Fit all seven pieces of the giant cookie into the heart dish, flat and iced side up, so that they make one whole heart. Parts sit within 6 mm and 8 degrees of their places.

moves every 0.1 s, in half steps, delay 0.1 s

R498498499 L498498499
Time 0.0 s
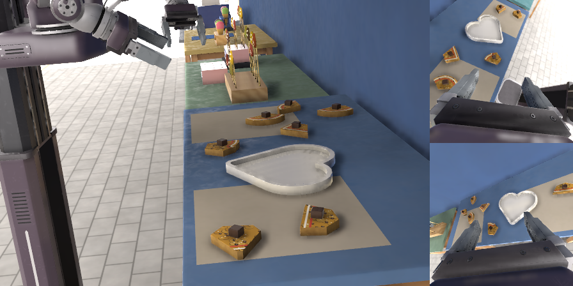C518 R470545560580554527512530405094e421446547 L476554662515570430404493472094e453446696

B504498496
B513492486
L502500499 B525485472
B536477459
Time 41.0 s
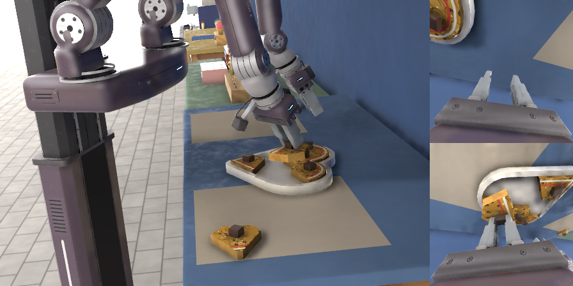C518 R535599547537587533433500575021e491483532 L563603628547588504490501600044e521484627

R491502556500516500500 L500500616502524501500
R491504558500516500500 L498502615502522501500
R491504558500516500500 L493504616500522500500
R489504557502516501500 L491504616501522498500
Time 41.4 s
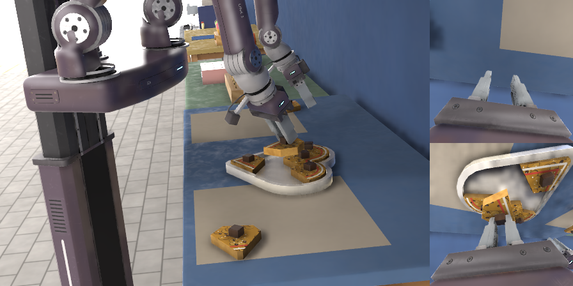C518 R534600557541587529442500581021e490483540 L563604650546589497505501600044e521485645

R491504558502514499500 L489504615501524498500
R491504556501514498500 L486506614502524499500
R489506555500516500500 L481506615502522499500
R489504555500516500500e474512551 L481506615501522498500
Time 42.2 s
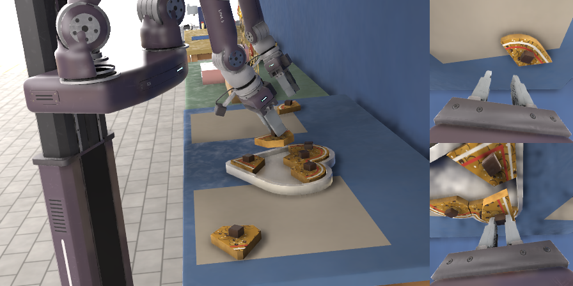C518 R531604582547586519462500592021e484488564 L556608703545587481539500592044e509496689

R496530522500506500500 L481526561500512500500
R497526512 L488526536502508501500
R498514501 L494514515502504499500
L495502503
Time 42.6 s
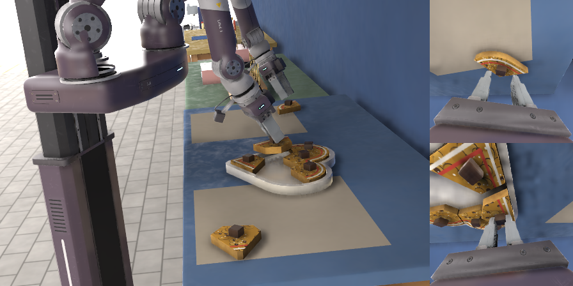C518 R531609586547586518464500593021e485493567 L553613713544587478545500589044e506504695

hold
hold
R498498499
hold
L499498496
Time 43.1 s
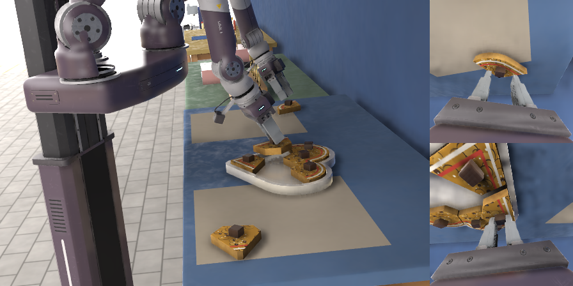C518 R530609585547586518464500593021e485493567 L553613713544587478545499589044e506504696

R497500495 L498498493
hold
hold
hold
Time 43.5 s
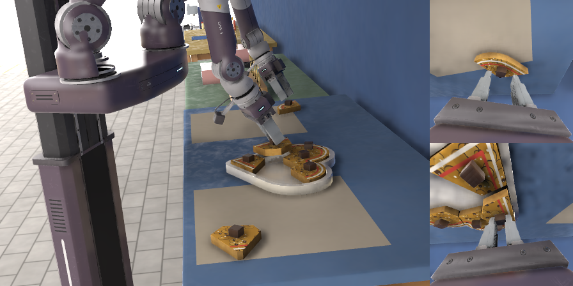C518 R530610585547586518464500593021e485493567 L553613712544587478545499589044e506503695

hold
R498498499500502500500 L501500498
R499500498 L501504496
R499506498 L504508495
R499508498 L504508495
R498508499 L504508495
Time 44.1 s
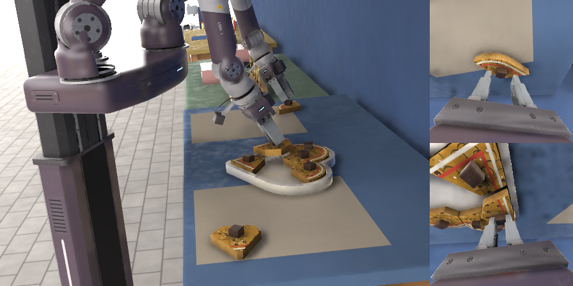C518 R530611585547586517465500594021e486494567 L554615712544587478545499589044e507505695

R498508499 L502508494
R498510499 L502508494
R498510499 L503506497
R499510502 L502504499500500500475
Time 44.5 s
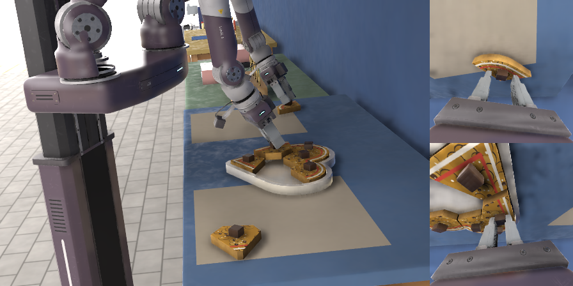C518 R531613585547586517465500594021e487496568 L555617711544587478545499589044e508507695

R499508502
R498506499
R496504499 L497498497
hold
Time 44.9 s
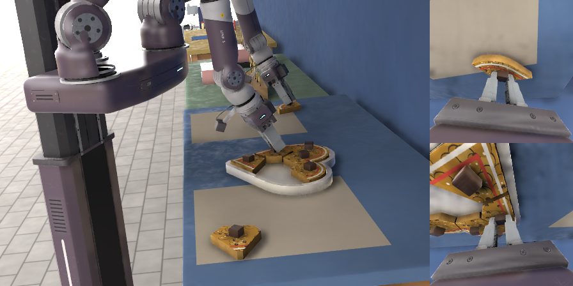C518 R531615585547586518465500594021e487498568 L555618711544587478545500589021e508507695

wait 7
L496498499
hold
hold
hold
R498498499500500500523 L499486498
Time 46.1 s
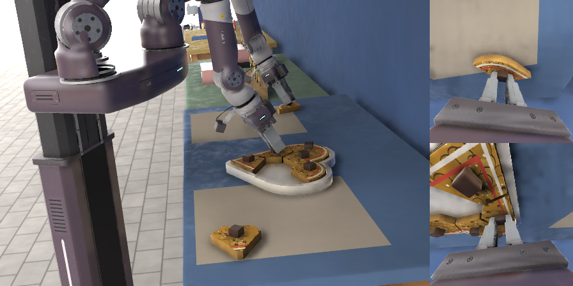C518 R531615585547586518465500594021e487498568 L555618711544587478545500589021e508507695

L499472496500498500500
R499496498 L500448485500496500500
R499494498 L503432468500492500500
R497484497 L507434442501486502500
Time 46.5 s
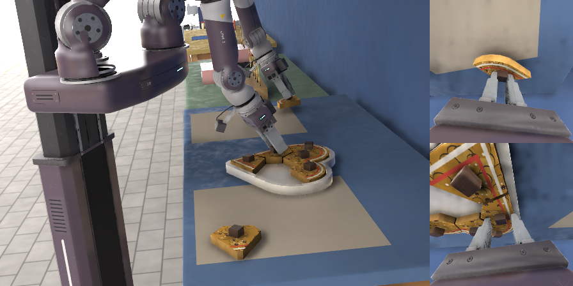C518 R531615586547587517465500594044e487498568 L555611709544587479543500590021e508502693

R497472495 L510446416501480502500
R500460485499498502500 L511466399499474502500
R503456472499496502500 L511482389499472502500
R506466446499492502500 L508488386499470504500
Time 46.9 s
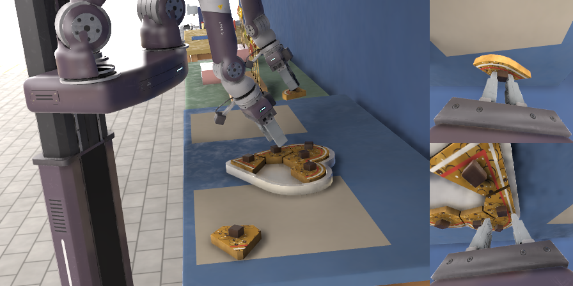C518 R531608583546587518464500593044e485491565 L558601688546588489525499597021e512486677

R507478421499488504500 L504490385499470504500
R504486400498486506500 L500490384499470502500
R502488387496484505500 L498490385499470502500
R495490382496482505500 L495492387499470502500
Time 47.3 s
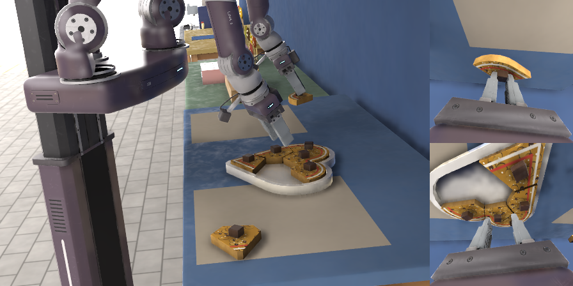C518 R532604563541589522455499589044e488487549 L559599663546589498504500600021e516481657

R490490383497482503500 L493492388499470502500e512492395
R483494386497482503500e506494446 L491494390500468500500e514492396
R479496385498482501500 L489494389500468500500
R473500385498482501500 L487498389498470499500
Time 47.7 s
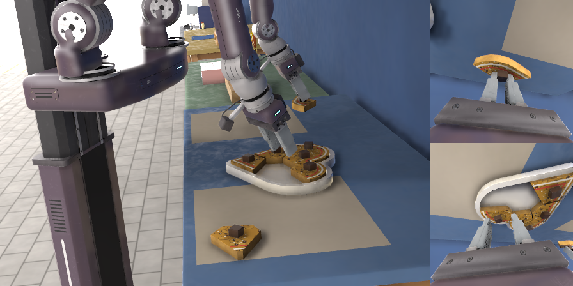C518 R529603539536590525443499582044e489485529 L558599639544589509482499598021e518479634

R467502385498482501500 L487496389498470499500
R462506388498482501500 L483498388498470499500
R457508391500482500500 L480500389498470499500
R451510391500482500500 L476502390500470500500
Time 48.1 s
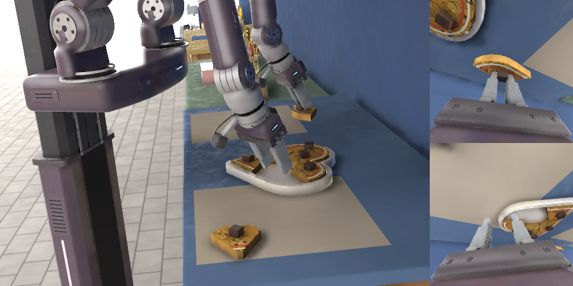C518 R522604516532590530433499574044e485486509 L554598615542589518461500592021e516479610

R446510394498482499500 L474502389501470498500
R440510394498482499500 L472504389499470498500
R435512397501484498500 L472506391499470498500
R436518408502484499500 L470506390499470498500
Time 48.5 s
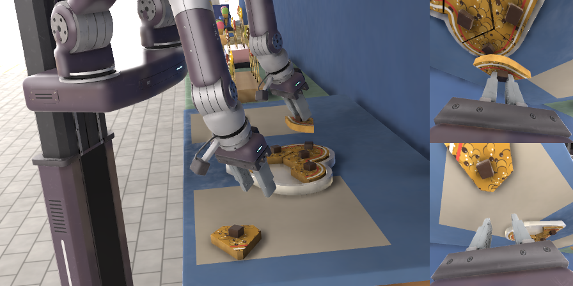C518 R509606493529589534424500565044e475490492 L549600591538588527442500581021e511482589

R442526424501486498500 L466508389501470498500
R458530447500490500500 L463508391500470500500
R475528468500494500500 L461508392500470500500
R489516487 L458508393501470498500
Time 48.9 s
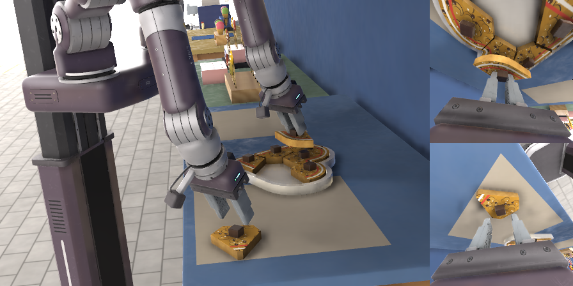C518 R500612480527589538419499559044e468497482 L541601567532588536426500567021e503490574

L457508397501470498500
L462516411501474498500
L469526431501480498500
R499498504 L482530458499488498500
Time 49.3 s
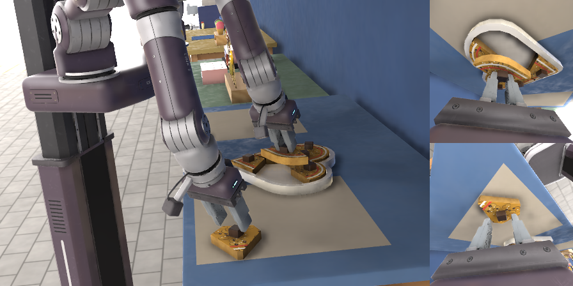C518 R499613480527589537419499559044e468498482 L532605548526587543415500552021e496503564

L493526479498494499500
L499514496
hold
L501500504
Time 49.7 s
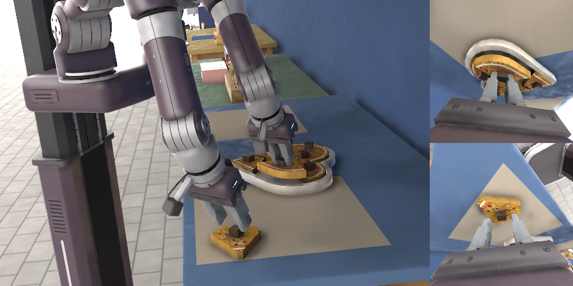C518 R499613480527589537419499559044e468498482 L531609545525587543413501550021e496508562

hold
hold
hold
L501496504
R501496504 L500496506
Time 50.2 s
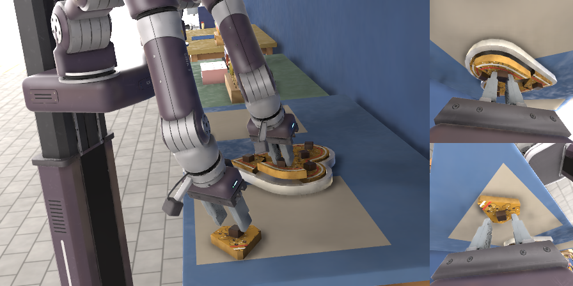C518 R499613480527589537419499559044e468498482 L532609545525587543413501550021e496508562

L500498506
R499498504
hold
hold
R499498504
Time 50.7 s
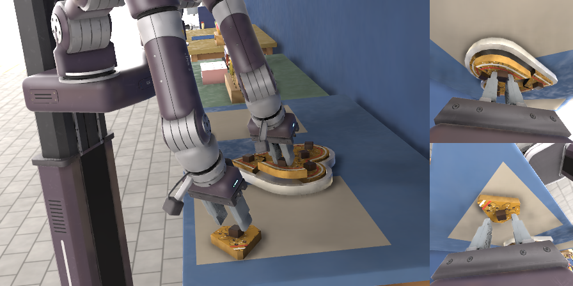C518 R499613480527589537419499559044e468498482 L532609546525587543413501550021e496508563

R500502506498498499500 L497500503501498498500
R500506506 L495502503
R502508509 L497506503
R502508509500498500500 L499508502
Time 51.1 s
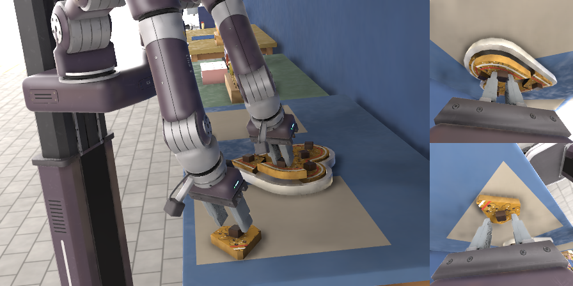C518 R500614481526589537419500558044e469499482 L531610546526587543413501549021e496508562

R502508509 L499508502
R502508507 L499506502500500500500
R502508507 L498506501
R500508508 L498508501
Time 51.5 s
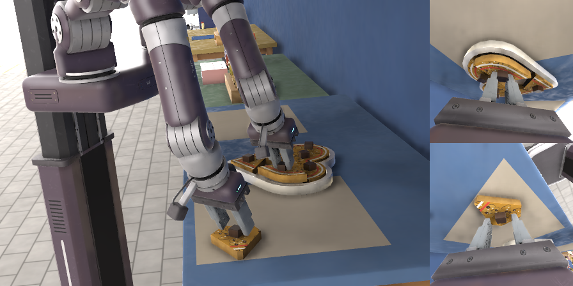C518 R500616482526589537418500557044e470501482 L531612545525586543413501549021e496510562

R500508508500500500475 L499510502
L500510500
L500508500500498500500
L500506500
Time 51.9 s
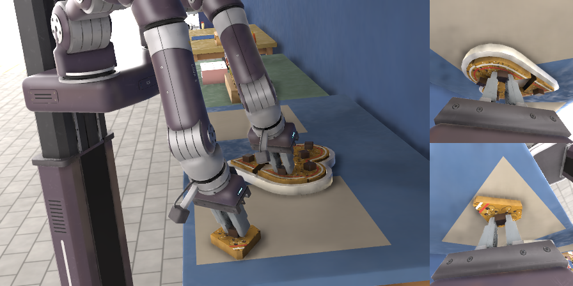C518 R501618483526589538418500557021e471502482 L531614545525586543413501549021e496512562

R499500502 L499502502
hold
hold
L499498502500500500523
hold
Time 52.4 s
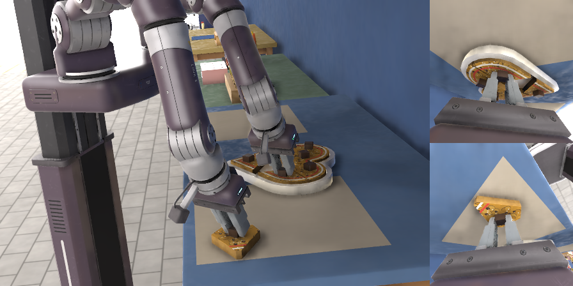C518 R501618483526589538418500557021e471502482 L532615545525586544412501548022e496514561

hold
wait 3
L499496502
R499492502 L499490502
R499480502 L499482502
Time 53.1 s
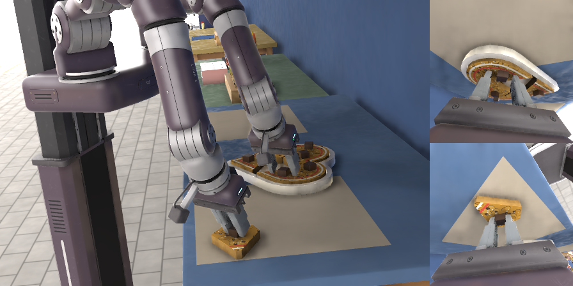C518 R501618483526589538418500557021e471502482 L532615545525586544412501548044e496513562

R503456511498502499500 L507466506
R507432527500508500500 L517446513498498499500
R515424552500516500500 L539428523496496501500
R523434577500526500500 L563420536495494503500
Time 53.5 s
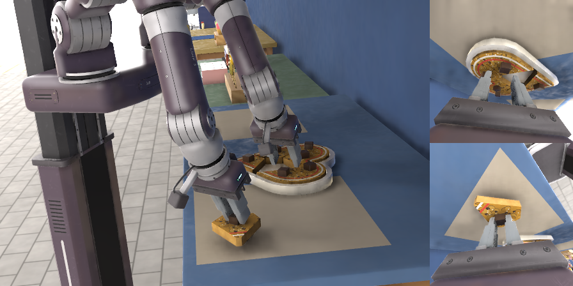C518 R502608486528589536421500561021e470490488 L534606546525587543412502547044e499504565

R532454596500534500500 L581428551495492503500
R535472609501538498500 L588444563497492503500
R535486615502540499500 L585466575497490503500
R533492615502540501500 L576484581498490501500
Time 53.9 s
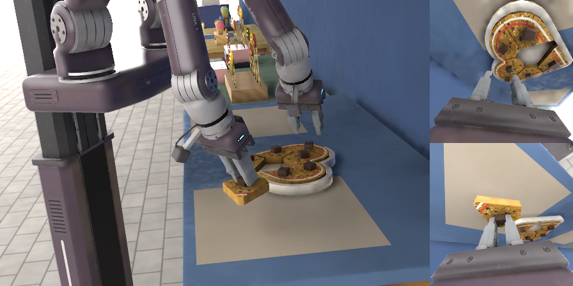C518 R509599506536589527438501579021e475480505 L552593557520589542409501542044e509495575

R533496615500542500500 L565496590500490500500
R533500617501542498500 L554502598502490499500
R533504617501542498500 L543506607502492499500
R533506617501540498500e520512617 L534508613503492497500
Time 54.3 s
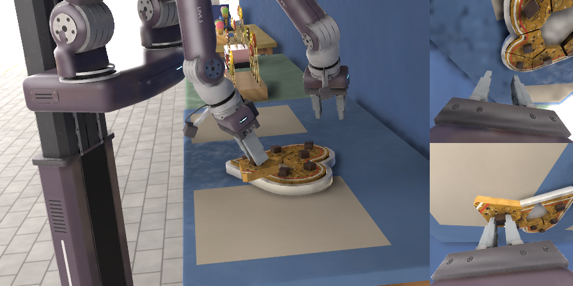C518 R517599529542589515465501594021e480480528 L566592576516589543406500535044e519493586

R535508617501540498500e522512618 L522508612505492497500
R533510615502540499500e516516618 L513508605507492498500e514494526
R529516601502536499500 L504506584507494498500e520494534
R523528585502530499500 L499504558504496499500
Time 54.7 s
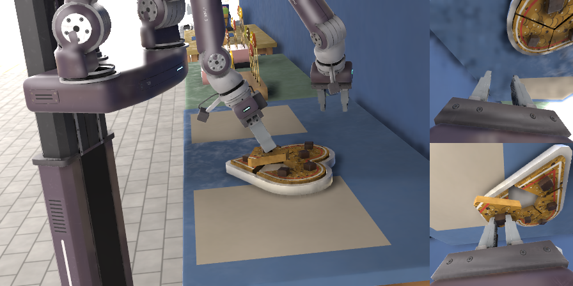C518 R524602553545589502494501600021e483483552 L571594599515587547405500530044e524491596

R515534560500522500500 L497502528
R507534535500512500500 L497500510
R504524516
hold
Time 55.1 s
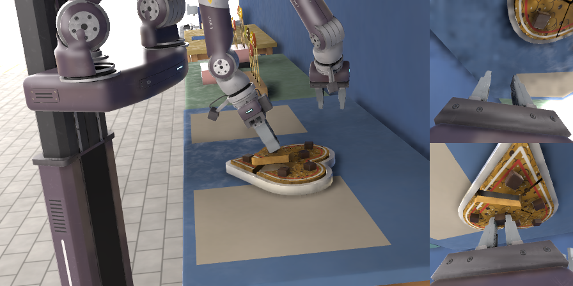C518 R527609563545589495508502600021e487490562 L571595605514587548404500529044e525490597

hold
hold
hold
R498498499
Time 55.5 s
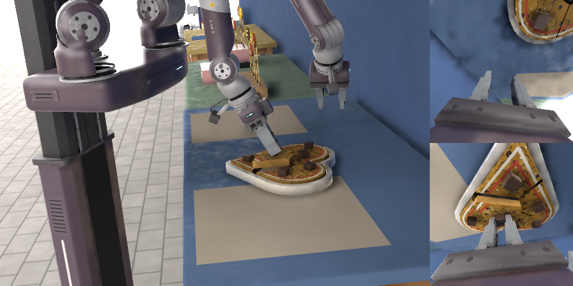C518 R527609564545589496507501600021e487490562 L571595604514587548404500529044e525490597

hold
R497498497 L497498497
hold
L496498499
hold
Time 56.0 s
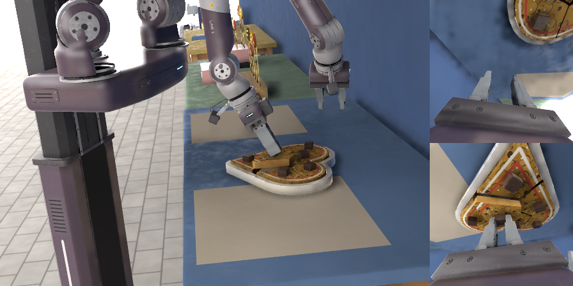C518 R527609563545589496507501600021e487490562 L571595604514587548404500529044e525491597

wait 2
R498500499502500499500
R499504498
R499506498
R498510499
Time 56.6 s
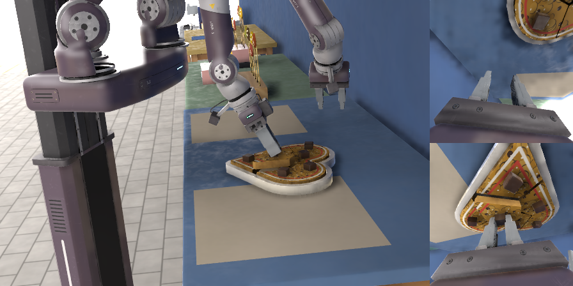C518 R527610563545589497507500600021e487491561 L571595604514587548404500529044e525490597

R498510499
R498510499
R498508499
R498508499
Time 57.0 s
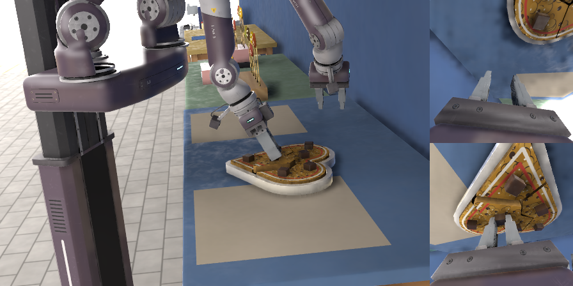C518 R527613563545589497507500600021e488494561 L571595604514587548404500529044e525490597

R498510499
R498510499
R498506499
hold
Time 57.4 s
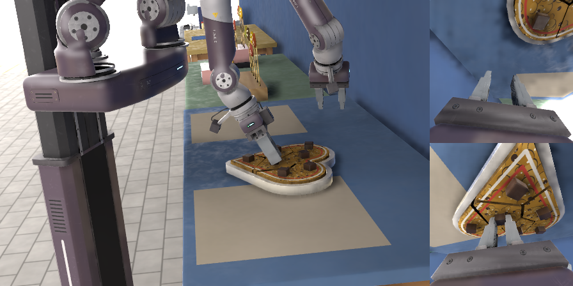C518 R527615563545589497507500600021e489496562 L571595604514587548404500529044e525490597

hold
R496498499500500500523
hold
hold
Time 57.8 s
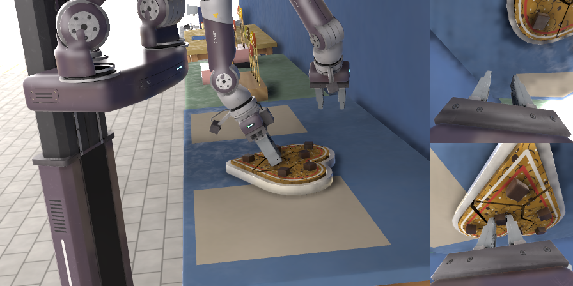C518 R527615563545589497507500600044e489496562 L571595604514587548404500529044e525490597

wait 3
R498494499
R498488499
R498478499
R495464495
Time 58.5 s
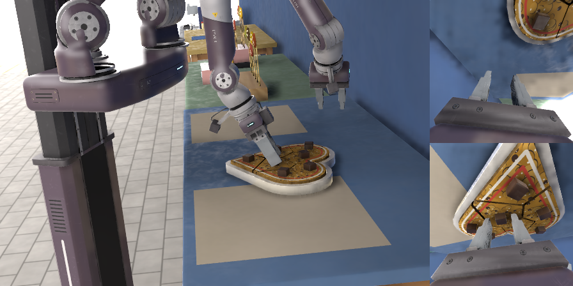C518 R527614563545589497507500600044e488493561 L571595604514587548404500529044e525490597

R489448487
R480432474
R472426459
R463428444
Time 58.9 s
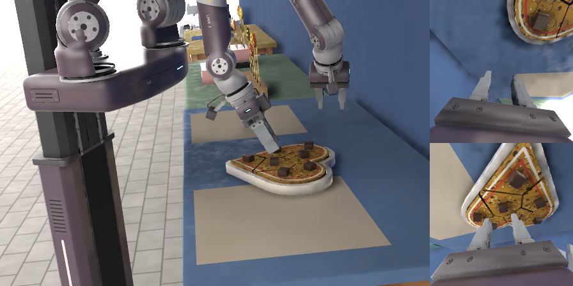C518 R524602559546589497507500600044e482481556 L571595604514587548404500529044e525491597

R456440434
R452456431500502500500
R454472432
R459488437
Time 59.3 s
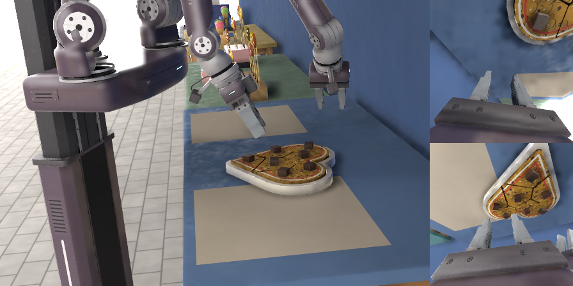C518 R516591546546589497508499600044e472471545 L571595604514587548404500529044e525491597

R466498449
R476502465
R485502479
R492500492
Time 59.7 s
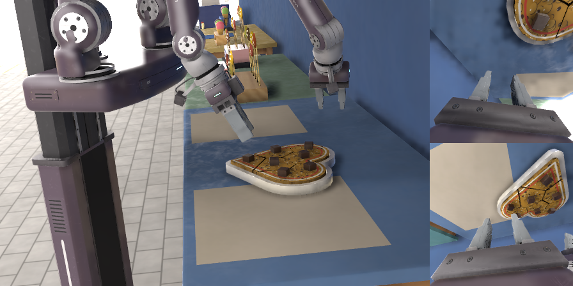C518 R510590536546589497508499600044e470471539 L571595604514587548404500529044e525491597

hold
hold
hold
hold
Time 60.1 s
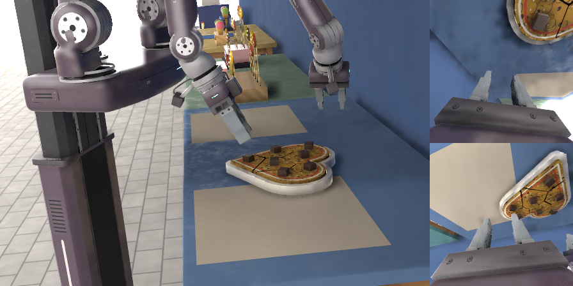C518 R509590536546589497508499600044e470471539 L571595604514587548404500529044e525491597

hold
hold
hold
hold
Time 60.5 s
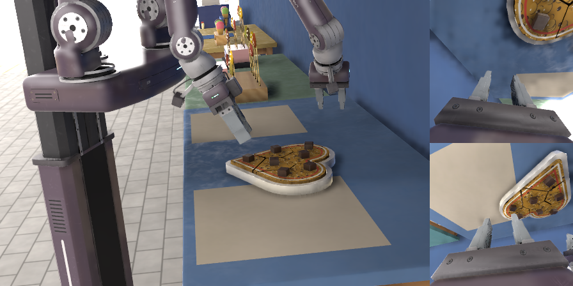C518 R509590536546589497508499600044e470471539 L571595604514587548404500529044e525491597

hold
hold
hold
hold
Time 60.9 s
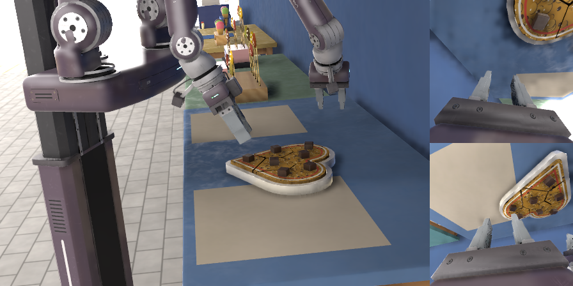C518 R509590536546589497508499600044e470471539 L571595604514587548404500529044e525491597

done
